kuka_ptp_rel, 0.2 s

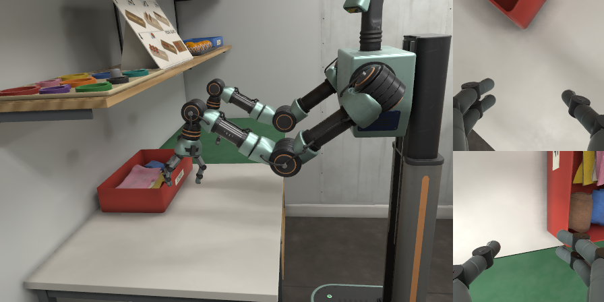R joints 46 5 76 4 -108 -1, 665 -273 156, 25 0 -97, 97 0 25, 72, tips 0 -45 146, 12 44 146, -12 44 146. L joints 44 -10 79 -12 -109 37, 649 175 159, 24 5 -97, -78 -58 -23, 86, tips 0 52 146, 12 -51 147, -12 -51 147. Torso joints 672. Base. Camera 298 1246 630, 17 -93 -32, -98 -16 -7

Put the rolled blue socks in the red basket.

R: PTP_REL {A1 0.41, A2 -0.09, A3 -1.12, A4 -0.13, A5 0.54, A6 -0.07}
R: GRIP(71.9)
L: PTP_REL {A1 0.38, A2 0.17, A3 -1.06, A4 0.26, A5 0.49, A6 0.19}
L: GRIP(86.3)
SET_base({forward -28.7, left 0.0, turn_left 0.02})
